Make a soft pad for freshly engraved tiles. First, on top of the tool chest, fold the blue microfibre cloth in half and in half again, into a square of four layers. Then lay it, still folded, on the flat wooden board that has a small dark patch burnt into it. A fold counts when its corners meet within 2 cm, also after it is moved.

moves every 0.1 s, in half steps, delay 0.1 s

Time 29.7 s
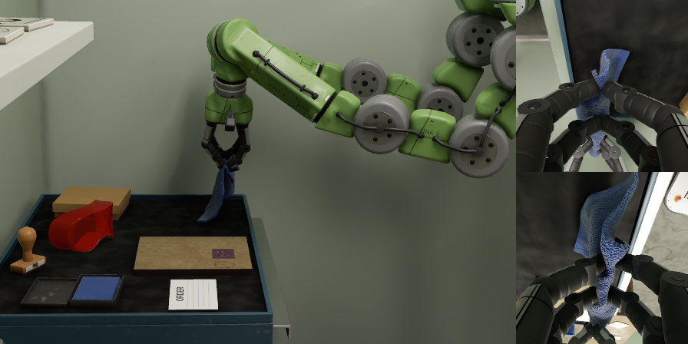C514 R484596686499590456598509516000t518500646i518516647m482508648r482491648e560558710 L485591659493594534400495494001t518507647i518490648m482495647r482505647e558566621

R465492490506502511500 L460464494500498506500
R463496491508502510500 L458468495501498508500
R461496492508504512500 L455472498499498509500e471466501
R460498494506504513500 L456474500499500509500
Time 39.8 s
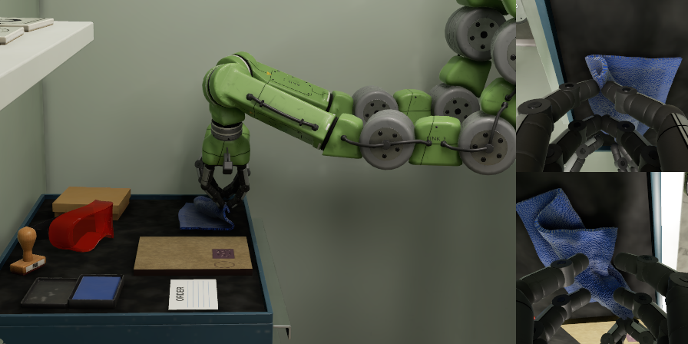C514 R483614681487594467598507480022t518481646i518519645m482518645r482481645e566574704 L486611657498594535400500495001t518507647i518490648m482495647r482505647e561572619

R504522499t500506499i500492498m500491498r500509498
R504512499t500494503i500508504m500508504r500493504
Rr500494503
hold
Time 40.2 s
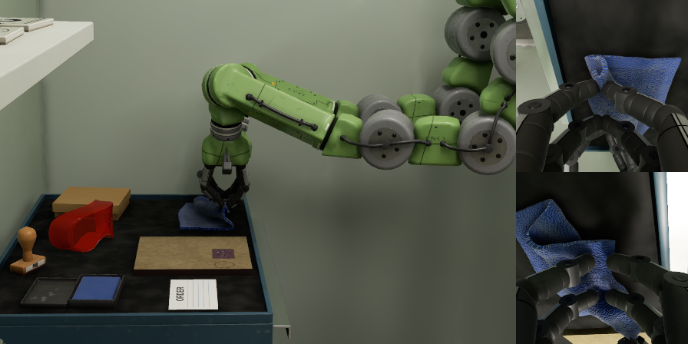C514 R483619681483593469597510477010t518486645i518512644m482511644r482488644e569578704 L486612657498594535400500495001t518507647i518490648m482495647r482505647e561572619

hold
hold
Rm500501500
R503504501
R502508499
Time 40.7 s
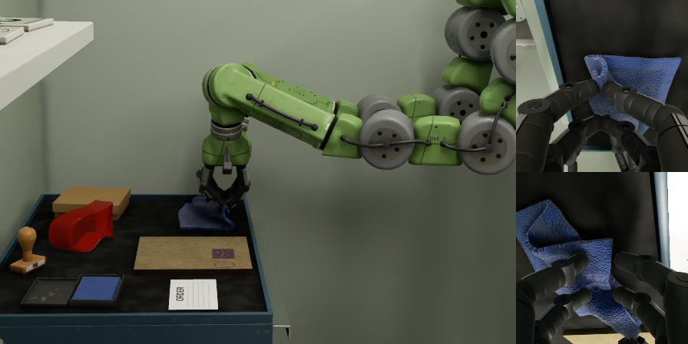C514 R483619681483593469597510477022t518481647i518519647m482519647r482482647e569578704 L486612657498594535400500495001t518507647i518490648m482495647r482505647e561572619

R502510499
R502510499
R503510501
R502510499
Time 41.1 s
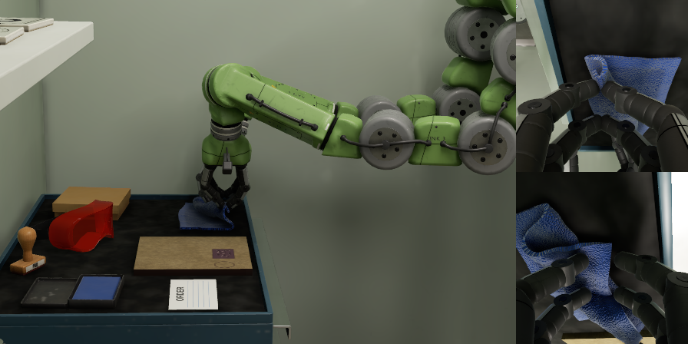C514 R482621681483593469597510477022t518481647i518519647m482519647r482482647e569579704 L486612657498594535400500495001t518507647i518490648m482495647r482505647e561572619

R504512499
R504512499
R502498499500500500500
hold
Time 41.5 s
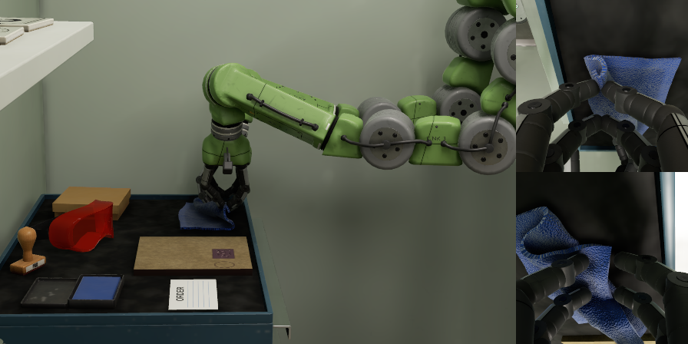C514 R482622681482593469597511477021t518481646i518519647m482519647r482482647e569579704 L486611657498594535400500495001t518507647i518490648m482495647r482505647e561572619

hold
Rt501499501
hold
Rt501498501
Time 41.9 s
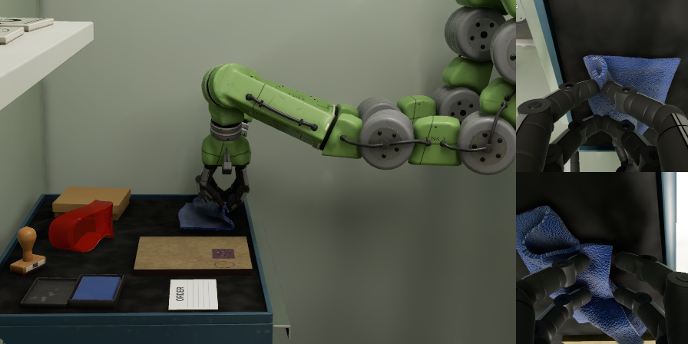C514 R482622681482593469597511477021t518482646i518519647m482519647r482482647e569579704 L486612657498594535400500495001t518507647i518490648m482495647r482505647e560572619

R504502501t500501501i500498500m500498500r500502500
Rt500505500i500495500m500494500r500505500
R503504501t500506500i500495500
R504506499t500507500i500494500m500494500r500505500
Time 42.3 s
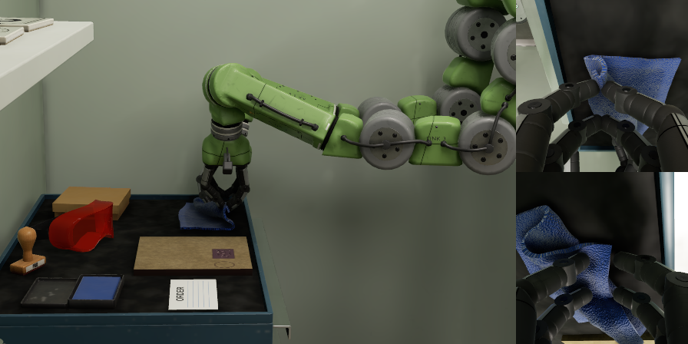C514 R482621681482593469597511477019t518483647i518517647m482517647r482483647e569579704 L486611657498594535400500495001t518507647i518490648m482495647r482505647e561572619

R504506499t500506500i500494500m500494500r500505500
R506508498t500504500i500494500m500494500r500505500
Rt500500499i500494499m500494499r500505500
R504510499i500493499m500494499r500505500
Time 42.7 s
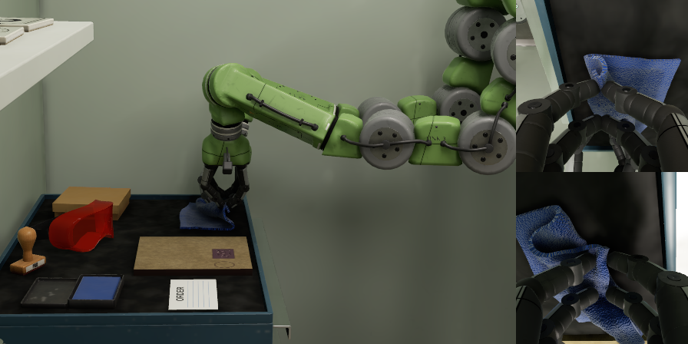C514 R482622681482593469597511477009t518488648i518512648m482510647r482489647e569579704 L486611657498594535400500495001t518507647i518490648m482495647r482505647e560572619

Ri500492499m500494500r500505500
Rm500495500r500506500
Rt501500500i500491498m500494499r500507499
Rt501502499i500492496m500494497r500506497
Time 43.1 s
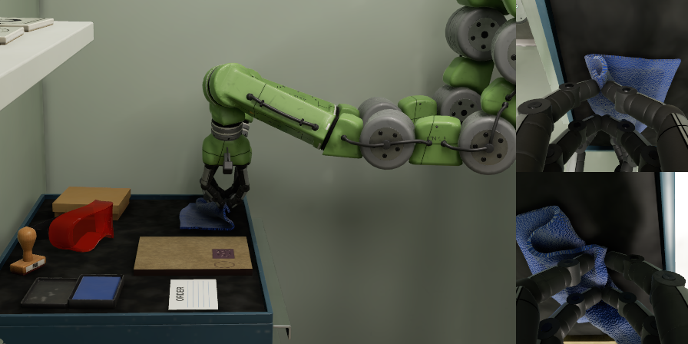C514 R482622681482593469597511477008t518486647i518510648m482506648r482493648e569579704 L486611657498594535400500495001t518507647i518490648m482495647r482505647e560572619

Rt501513495i500478489m500480489r500520489
R504498501t500522490i500467479m500468479r500532479
R508488504t500525487i500464475m500463473r500537474
R511478507
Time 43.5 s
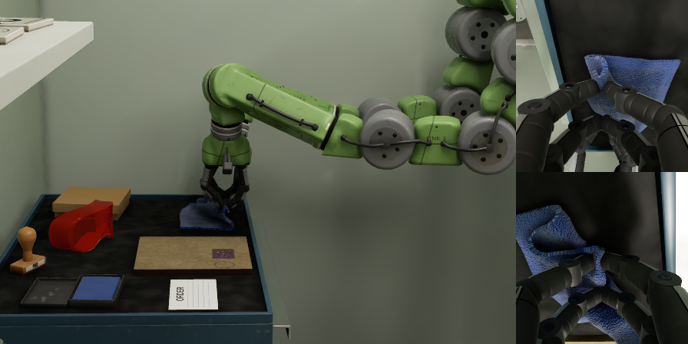C514 R482622681482593469597511477001t518488646i518505647m482504647r482494647e569579704 L486612657498594535400500495001t518507647i518490648m482495647r482505647e560572619

R513470508t500519490i500470481m500469480r500531480
R516470510t500513494i500478488m500478487r500522487
R515474512t500510496i500482491m500481490r500519490
R509484508
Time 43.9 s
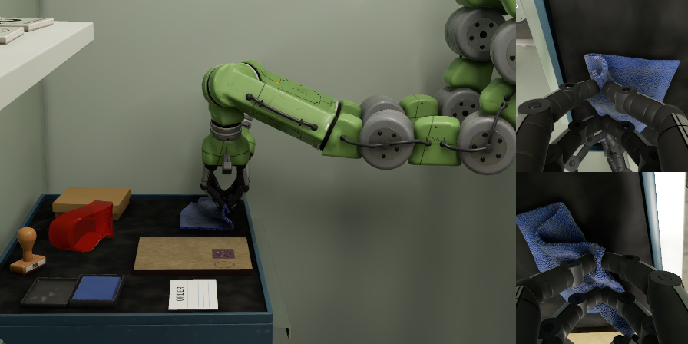C514 R485617682483593469597510477001t518489646i518505647m482504647r482494647e571578704 L486611657498594535400500495001t518507647i518490648m482495647r482505647e561572619

R505494503
hold
hold
R508492504499496498500e495484504 L508492499e502490499
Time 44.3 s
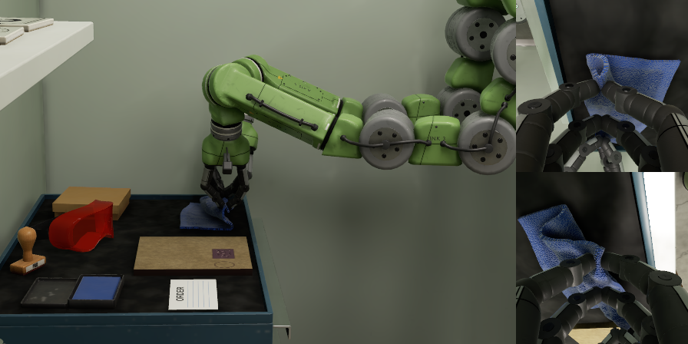C514 R486615684483593469597510477001t518488646i518506647m482504647r482494647e571577705 L486612657498594535400500495001t518507647i518490648m482495647r482505647e560572619

R513484508498492494500 L513488502
R516478511498488494500 L516484505
R517480513500486494500 L518486504500502500500
R515474514500484494500 L516482503
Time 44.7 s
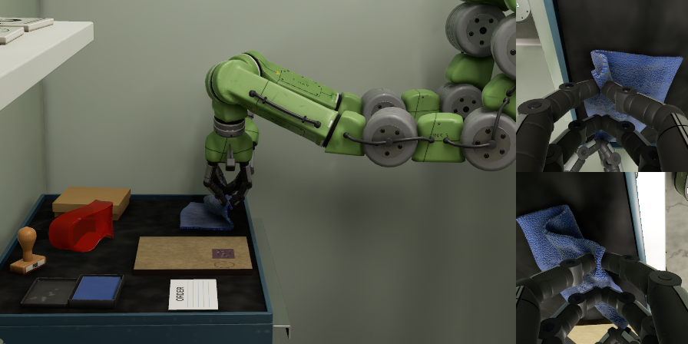C514 R488612685487594467598507482001t518489646i518506647m482504647r482494647e570574706 L488610657498594535400500495001t518507647i518490648m482495647r482505647e562571619

R515476512500484494500 L516486503
R513478508500486494500 L516486505
R515482508498486494500 L516486503500502500500
R513484506498488494500 L513488502499502498500
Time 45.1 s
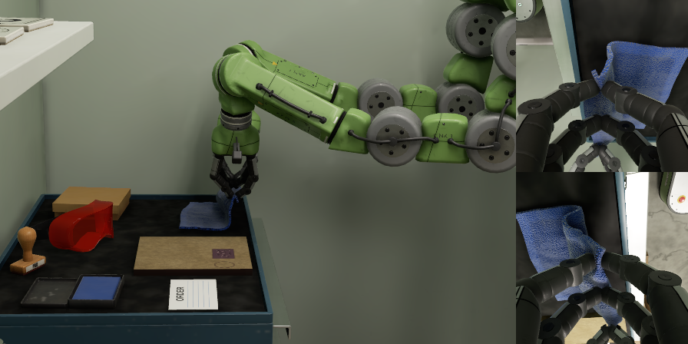C514 R491607688495594466600502494001t518489646i518506647m482504647r482494647e568569707 L491606658498594535400499496001t518507647i518490648m482495647r482505647e564571619

R510486505501490496500 L511492503
R507492502 L507494502
R504496501500498500500
hold
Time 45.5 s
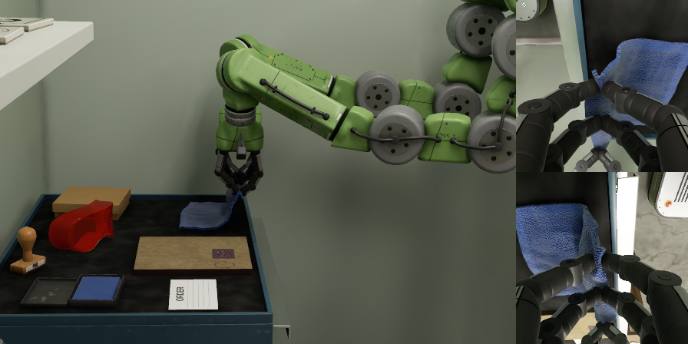C514 R493605689501594465600499501001t518489646i518506647m482504647r482494647e567565708 L493605659499594534400500496001t518507647i518490648m482495647r482505647e565570620

hold
hold
hold
R483500499 L487500498500502500500
R464502499500502500500 L469502496500506500500
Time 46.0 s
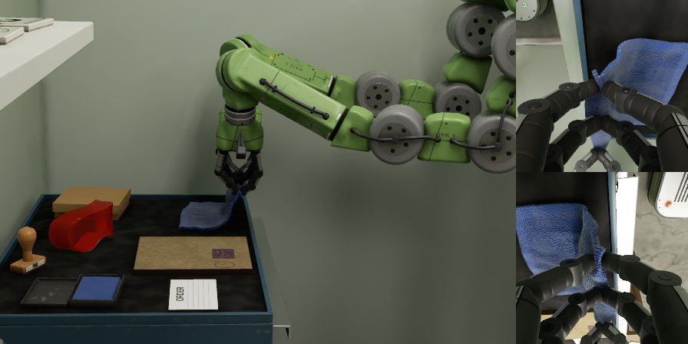C514 R492605689501594465600500501001t518489646i518506647m482504647r482494647e567565708 L493605659499594534400500497001t518507647i518490648m482495647r482505647e565570620

R451506497500504500500t500512495i500480489m500479489r500521489 L456506495500506500500
R444512497500506500500t500514493i500476486m500476486r500524486 L452512495501506502500
R447520499500506500500t500517492i500473483m500472483r500528483 L454520494501506502500
R453528499501506502500t500519490i500470481m500469480r500531480 L460528494
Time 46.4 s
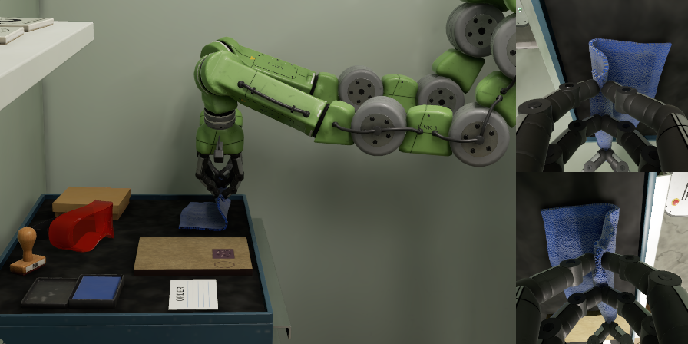C514 R481607689501594465600499498001t518489646i518506647m482504647r482494647e558562708 L482607658501594534400500502001t518507647i518490648m482495647r482505647e557566620

R460536499t500521489i500467478m500466477r500534478 L467536496501504502500
R466540499t500523487i500464475m500464474r500536474 L473540496
R473540501501502502500 L478540497
R479536501 L484536497
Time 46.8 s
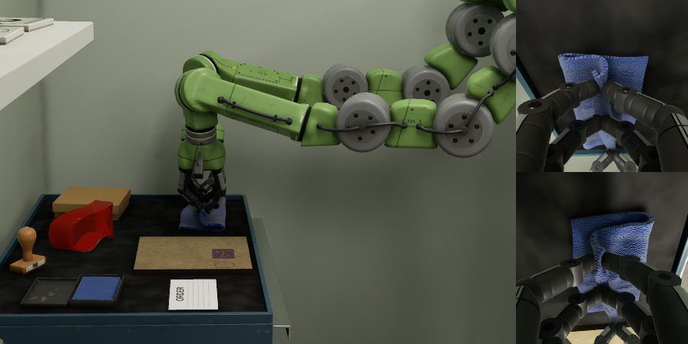C514 R471615688500594465600499496000t519489645i518506647m482504647r482495647e550561708 L475615658502594535400500504001t518507647i518490648m482495647r482505647e550565620

R490522501r500536475 L492520496
R500506500
Rt500521489i500467478m500467477r500533478
Rt500514494i500475486m500475486r500525486
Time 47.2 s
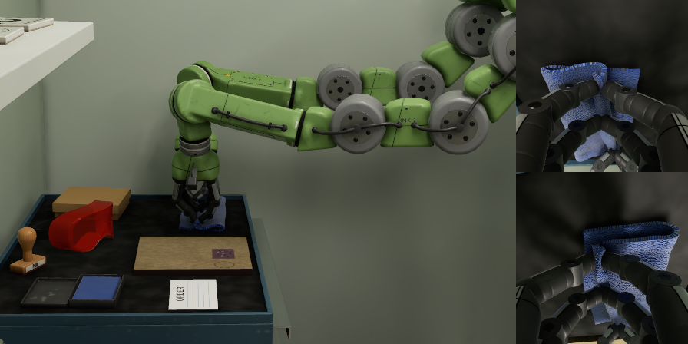C514 R469620688499594465600499496000t519489645i518506647m482504647r482495647e547561708 L473619657501594535400500504001t518507647i518490648m482495647r482505647e548565620

Rt500510496i500482490m500481490r500519490
hold
Rt500508497i500485492m500484492r500516492 Lt500476486i500536477m500532478r500468478
Rt500500498i500498496m500498496r500503496 Lt500490494i500519489m500515490r500485490
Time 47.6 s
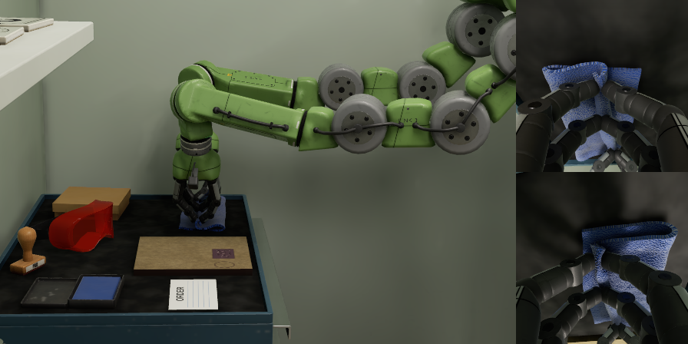C514 R469620688499594465600499496001t518489646i518506647m482504647r482494647e548562708 L473619657501594535400500504001t518507647i518490648m482495647r482505647e548566620

Rt500491500i500513499m500514499r500488499 Lt500507499i500498497m500493498r500507498
Rt500488501i500518500m500519500r500482500 L504498499t500513500i500490499m500485500r500515500
Rt500488502i500518501r500484501 Lt500514500i500488500
Rt500495501i500509501 Lt500508500i500491501
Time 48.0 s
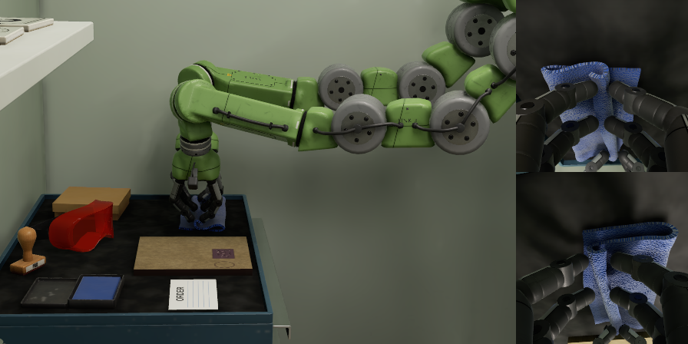C514 R469620689499594465600499496024t518479646i518519646m482518646r482482646e548562708 L473619657501594535400500504015t518516646i518485646m482486646r482514646e548566620

Ri500503500 Lt500502500i500497500
hold
Lt500499500
hold
R500498500 L500498500
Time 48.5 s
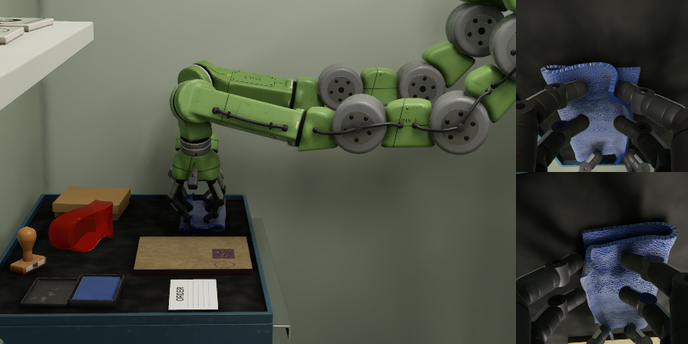C514 R469620689499594465600499496032t518476647i518524647m482524647r482476647e548562708 L473619657501594535400500504025t518520646i518480646m482480647r482520647e548566620

R494498500 L494498500
R485496501 L485498499
R479496501 L478496499
R477492501 L477490501
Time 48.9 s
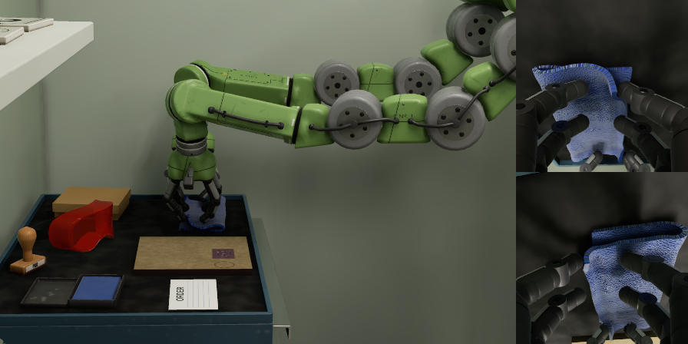C514 R466619689499594465600499496032t518476647i518524647m482524647r482476647e545559708 L470619657501594535400500504025t518520646i518480646m482480647r482520647e546564621

R479484501 L477484501
R483476499 L483476499
R489466499 L491466499500500500500
R500468500 L498466494498500501500
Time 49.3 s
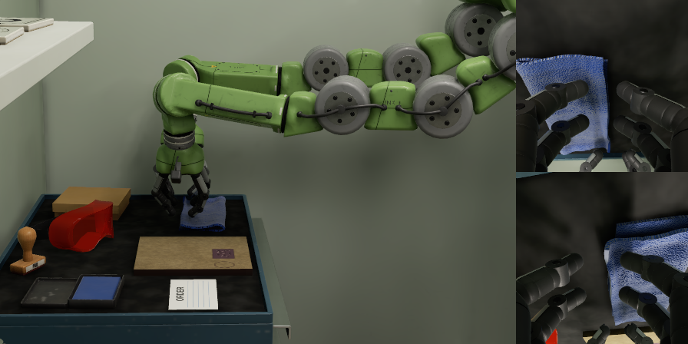C514 R461616689499594465600499496032t518476647i518524647m482524647r482476647e540551708 L465616658502594535400500504025t518520646i518480646m482480647r482520647e541557621

R509480501 L506470487496500501500
R513492502 L511474482496500499500
R515494499 L514474479496500499500
R515492499501490504500 L515474474494500500500
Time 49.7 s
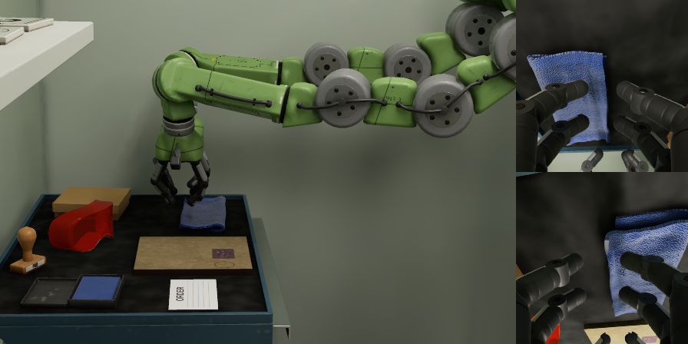C514 R461613689499594466600499496032t518476647i518524647m482524647r482476647e539550708 L465609655502595532400500504025t518520646i518480646m482480647r482520647e541554621

R515492499505476509500 L514474472494500500500
R515492499508468510500 L513472470494500500500
R516492499510464511500 L516474465
R516492499510464511500 L515474463496502499500
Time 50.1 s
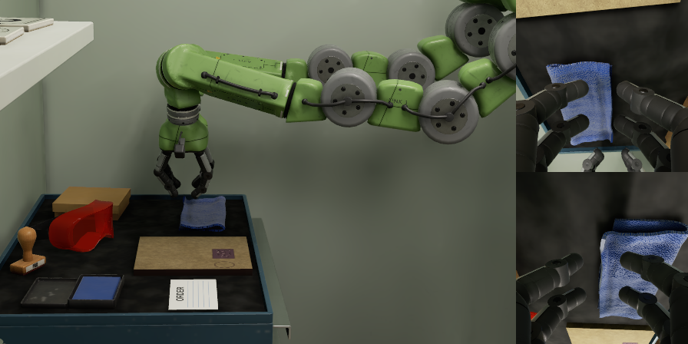C514 R463611689499595469599505514032t518476647i518524647m482524647r482476647e542551707 L467604649501596528400500504025t518520646i518480646m482480647r482520647e543554619

R516494499508464510500 L517476463494502500500
R515494501507464508500 L517478461494500500500
R517494501509464508500 L518484458496500499500
R517496501509464510500 L517488456496500499500
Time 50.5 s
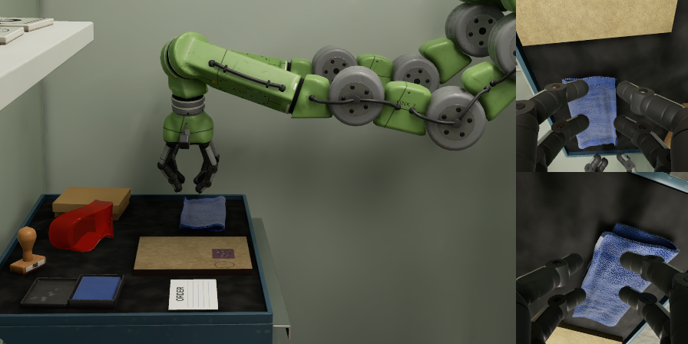C514 R466610690500597475591511541032t518476647i518524647m482524647r482476647e544551706 L470599640501597524400500504025t518520646i518480646m482480647r482520647e546552616

R517496501509464508500 L517490454494500500500
R516498499508464506500 L516492453494500500500
R515498499508464506500 L518496452494500500500
R515500501508464506500 L516498453494500500500
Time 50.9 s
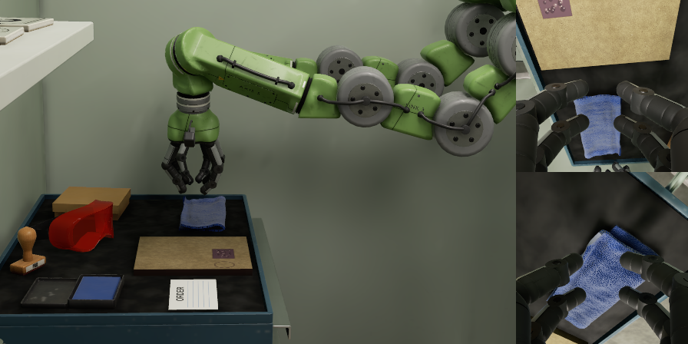C514 R469610690500598482575512565032t518476647i518524647m482524647r482476647e546551704 L473598630500598521400499504025t518520646i518480646m482480647r482520647e549552612

R517502501508464506500 L516500453494500500500
R515502501508462506500 L516504453493500498500
R515502501508462506500 L517504454
R513502500508464504500 L515504457496500499500
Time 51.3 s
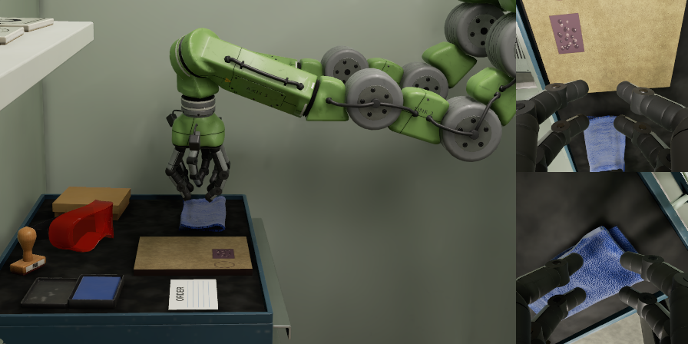C514 R471610690500599488554510584032t518476647i518524647m482524647r482476647e549551702 L476598619501599516400500504025t518520646i518480646m482480647r482520647e551553608

R515504499509464503500 L513506458494500500500
R513502500509462503500 L512506460494500500500
R513504500507462502500 L513506462494500500500
R511502501506464500500 L512506467494500500500
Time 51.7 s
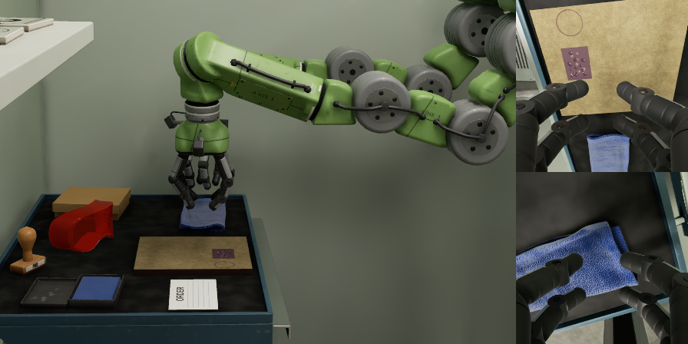C514 R473611690500600494528506596032t518476647i518524647m482524647r482476647e551551700 L478600610501599513400500504025t518520646i518480646m482480647r482520647e554553605

R511502501508464499500 L511504471494500500500
R507500502507472502500 L510502480
R505500503504486501500 L506500492498500501500
L504498499
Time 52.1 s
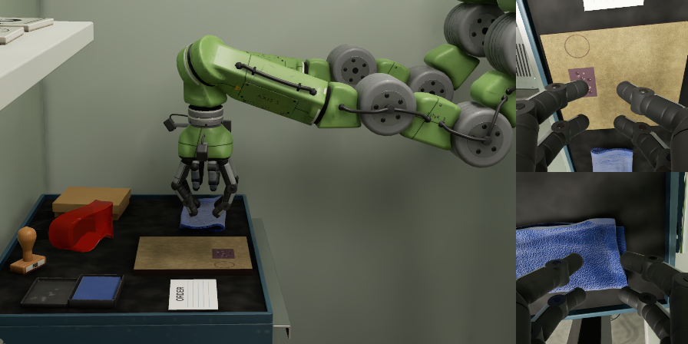C514 R475612690500600499505500600032t518476647i518524647m482524647r482476647e552550699 L480601604501600510400500504025t518520646i518480646m482480647r482520647e555554603

hold
Re496550501
Re496550501
Re496550501
Re496550501 L503498503
Re496550501
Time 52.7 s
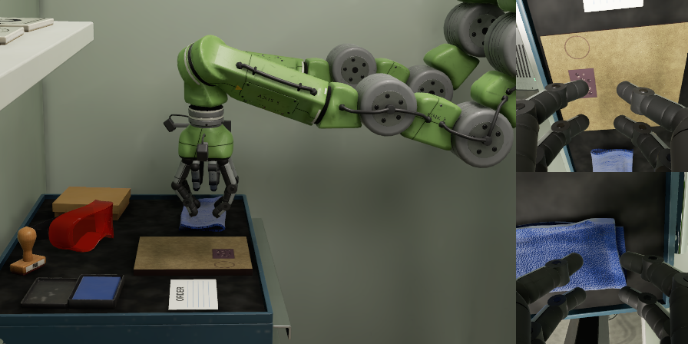C514 R475612690501600500504500600032t518476647i518524647m482524647r482476647e552550699 L480601604500600509400500504025t518520646i518480646m482480647r482520647e556554603

Re496550501
Re496550501
Re496550501
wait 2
R504508501
R504520501498498501500e496520501 Le496498499
R504528501
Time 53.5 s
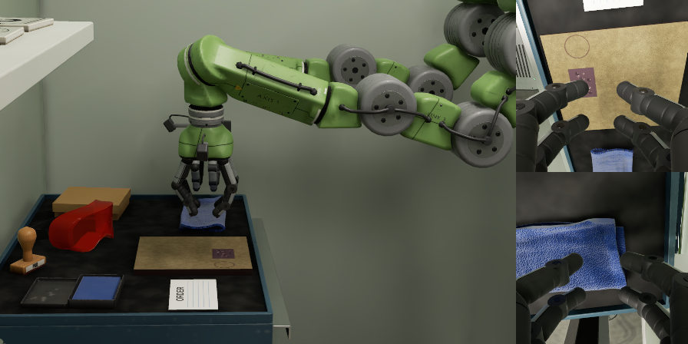C514 R475613690501600500505500600032t518476647i518524647m482524647r482476647e552550699 L480601604500600509400500504025t518520646i518480646m482480647r482520647e556554603

R503530501500498500500
R501528502501496502500
R503530501
R504528501500498500500
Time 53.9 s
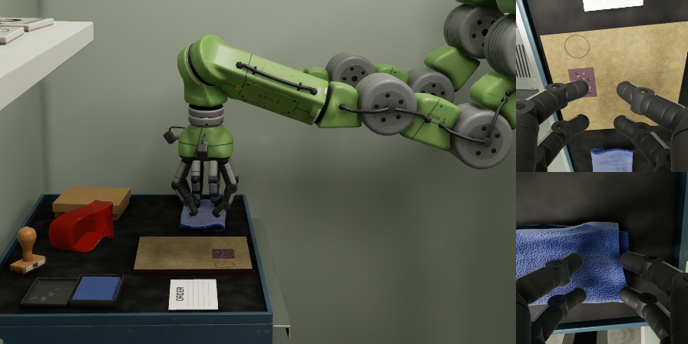C514 R475620690501600499502501600032t518476647i518524647m482524647r482476647e552555699 L480601604500600509400500504025t518520646i518480646m482480647r482520647e556554603

R504522501500498500500
R504512501
hold
hold
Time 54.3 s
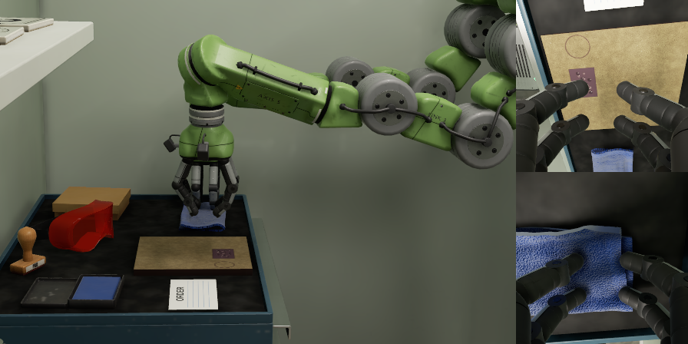C514 R475623690500600499501501600032t518476647i518524646m482524646r482476646e552557699 L480601604500600509400500504025t518520646i518480646m482480647r482520647e556554603

hold
Rt500505500i500495500m500495500r500504500
hold
Rt500505500r500504500
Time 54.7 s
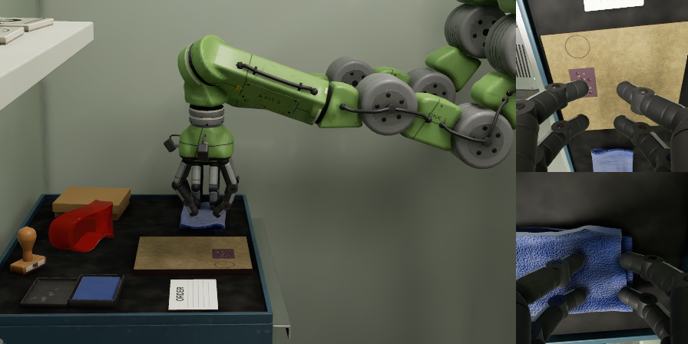C514 R475623690500600499501501600030t518477647i518523646m482523646r482477646e552557699 L480601604500600509400500504025t518520646i518480646m482480647r482520647e555554603

Rt500505500i500495500m500496500r500504500
Rt500505500i500495500m500496500
Rt500505500i500495500r500504501
Rt500505500i500495500m500497501
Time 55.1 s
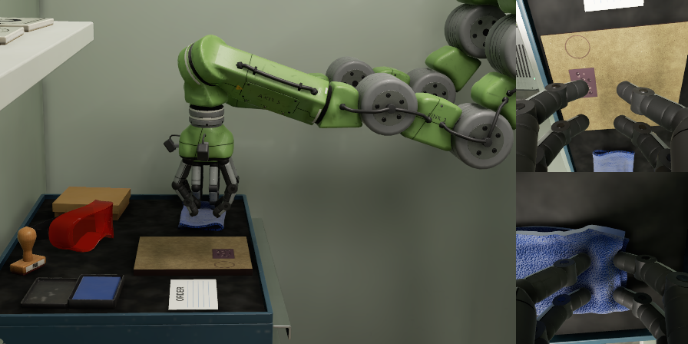C514 R475623690500600499501501600018t518484646i518518647m482518646r482481646e552557699 L480601604500600509400500504025t518520646i518480646m482480647r482520647e556554603

Rt500505500i500495500m500497501r500504500
Rt500505500i500495500m500497501r500505500
Rt500505500i500494500m500496500r500505500
Rt500505499i500494499m500495500r500505500
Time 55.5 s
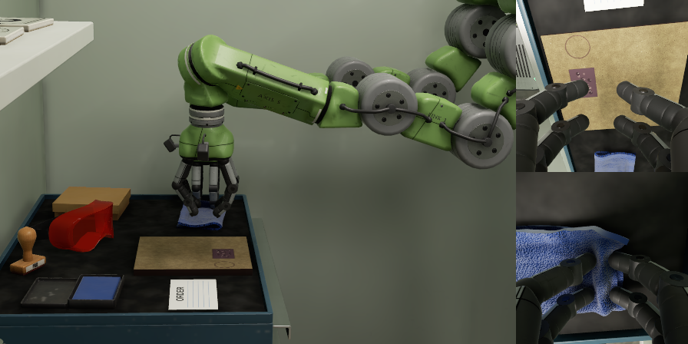C514 R475623690500600499501501600009t518488647i518514647m482514646r482485646e552557699 L480601604500600509400500504025t518520646i518480646m482480647r482520647e556554603

Rt500501499i500493499m500495500r500505500
Ri500495499m500495500r500505500
Ri500497499m500494500r500506500
Ri500496498m500498499r500502499
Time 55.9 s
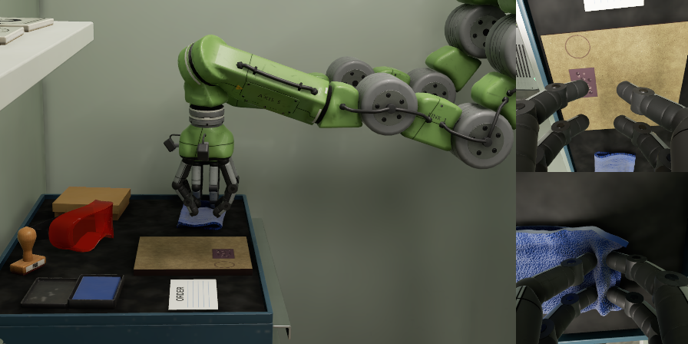C514 R475623690500600499501501600007t518488647i518511648m482512647r482488648e552557699 L480601604500600509400500504025t518520646i518480646m482480647r482520647e555554603

Rt500511496i500482492m500485493r500516493
Rt500520490i500470483m500472484r500528484
Rt500526485i500463476m500464477r500536477
Rr500534478
Rm500466478
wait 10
R504498501
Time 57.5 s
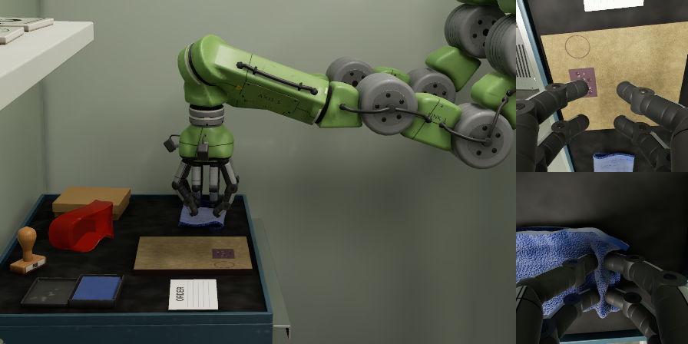C514 R475623690500600499501501600002t518490646i518509646m482509646r482491646e552557699 L480601604500600509400500504025t518520646i518480646m482480647r482520647e556554603

R504482494e497500497
R504464486
R503452476
R504452469
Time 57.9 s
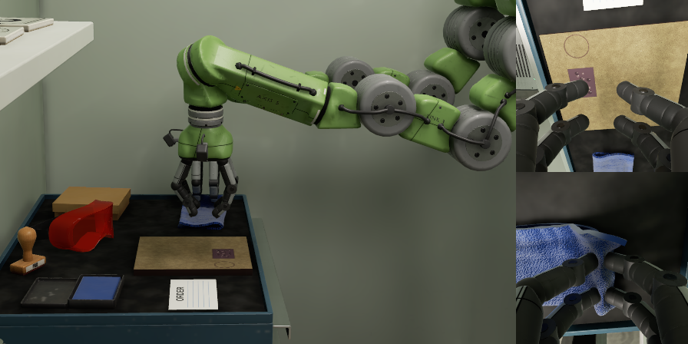C514 R474618688500600499501501600002t518490646i518509646m482509646r482491646e552556698 L480601605501600509400500504025t518520646i518480646m482480647r482520647e556554603

R505464465
R503476472
hold
hold
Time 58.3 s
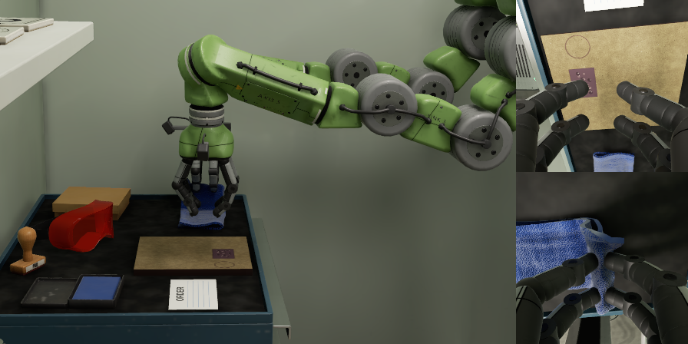C514 R475612681500600500501500600002t518490646i518509646m482509646r482491646e551552695 L480601604500600509400500504025t518520646i518480646m482480647r482520647e556554603

R503500503
hold
L504498501
hold
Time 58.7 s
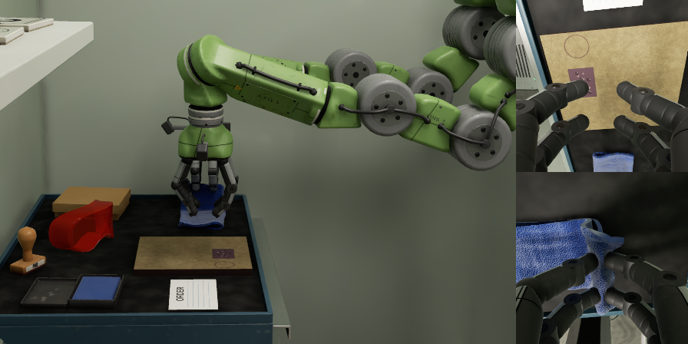C514 R475612682501600499501501600002t518490646i518509646m482509646r482491646e551552695 L480601604501600509400500504025t518520646i518480646m482480647r482520647e556554603

R505498503
hold
hold
hold
R503498489
